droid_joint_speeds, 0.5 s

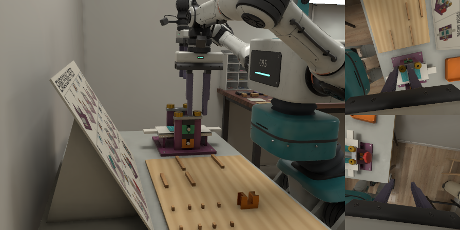R joints 153 70 -119 118 -57 108 -132, 314 -326 991, 0 0 -100, 1 -100 0, 60. L joints 121 19 -97 107 -61 85 -9, 352 27 924, 0 0 -100, 100 -5 0, 31. Torso joints 219. Base. Camera 602 976 1122, -18 -96 -21, -98 18 2

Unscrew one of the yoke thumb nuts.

[0.00, 0.00, 0.00, 0.00, 0.00, 0.00, 0.00, 0.53, -0.26, -0.01, 0.28, -0.01, -0.18, 0.24, -2.13, 0.75, 0.000, 0.000, 0.000, 0.000]
